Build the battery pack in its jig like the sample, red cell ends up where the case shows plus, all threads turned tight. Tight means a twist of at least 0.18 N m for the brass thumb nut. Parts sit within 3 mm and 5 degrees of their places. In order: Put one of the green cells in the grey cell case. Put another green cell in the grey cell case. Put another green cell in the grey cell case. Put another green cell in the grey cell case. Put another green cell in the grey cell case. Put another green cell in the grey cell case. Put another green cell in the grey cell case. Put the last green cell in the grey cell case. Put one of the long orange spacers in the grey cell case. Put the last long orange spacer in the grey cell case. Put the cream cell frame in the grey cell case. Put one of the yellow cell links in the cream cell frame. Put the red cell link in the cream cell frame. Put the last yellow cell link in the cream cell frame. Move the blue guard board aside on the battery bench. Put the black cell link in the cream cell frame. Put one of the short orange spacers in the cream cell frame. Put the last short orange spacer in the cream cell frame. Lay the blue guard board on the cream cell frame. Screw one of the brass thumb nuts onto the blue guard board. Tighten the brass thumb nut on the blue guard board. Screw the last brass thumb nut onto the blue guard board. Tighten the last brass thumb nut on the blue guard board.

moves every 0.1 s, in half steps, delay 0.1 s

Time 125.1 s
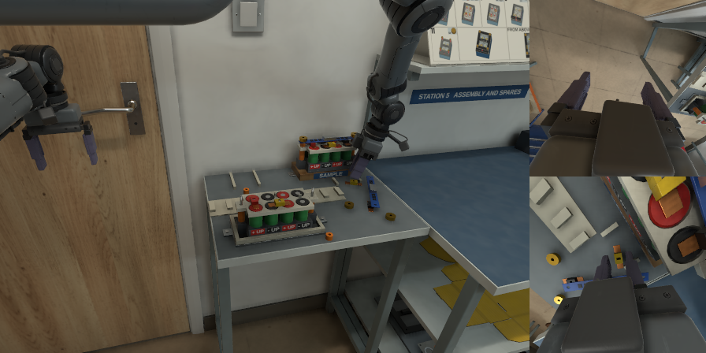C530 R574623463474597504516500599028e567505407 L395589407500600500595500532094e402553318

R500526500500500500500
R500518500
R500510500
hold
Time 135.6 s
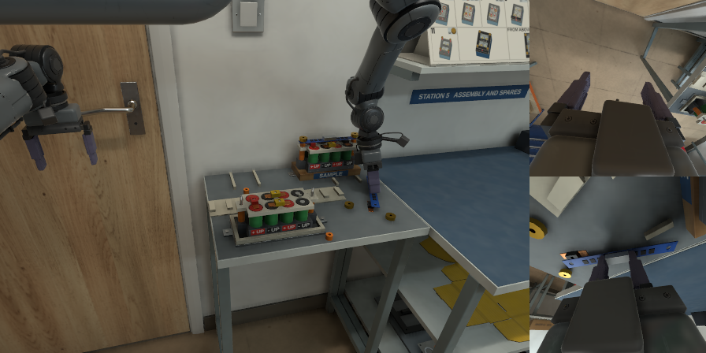C530 R588626451525596489518506598039e567504407 L395589407500600500595500532094e402553318

R533472493506462500500
R543482490511444501500e567448462
R530502490509456501500
R511516494504480501500
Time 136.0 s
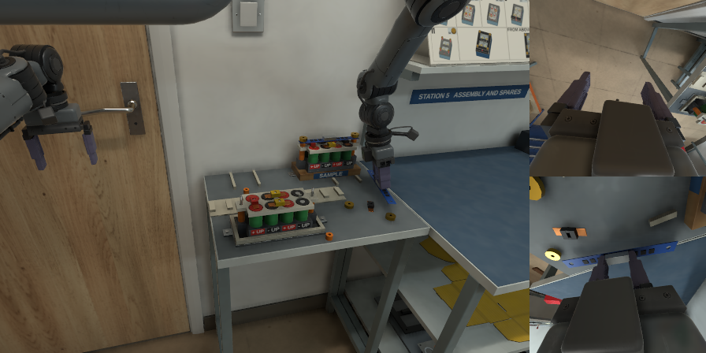C530 R595621449526596502488501599039e578495401 L395589407500600500595500532094e402553318

R500514500
hold
R504500499500500500500
hold
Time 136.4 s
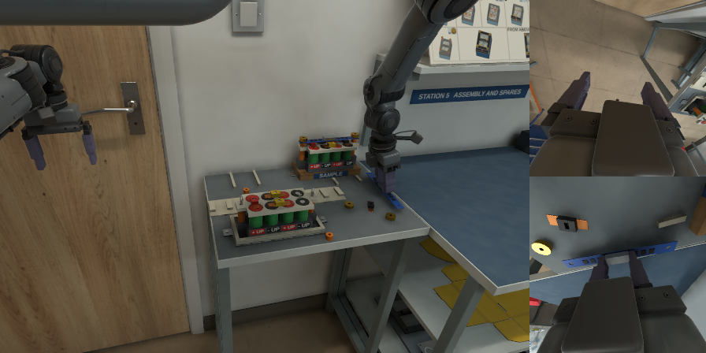C530 R595623449526596505483500599039e578496401 L395589407500600500595500532094e402553318

hold
R498504501
R500510500
R500516500
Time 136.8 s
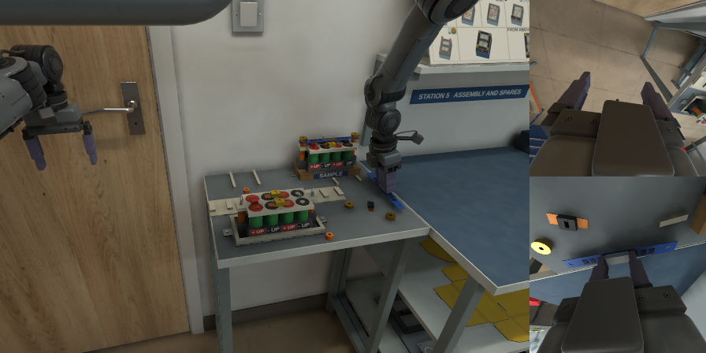C530 R595624449526596505483500599039e578497401 L395589407500600500595500532094e402553318

R498516501500498500500
R498514501
R502512499
R502508499
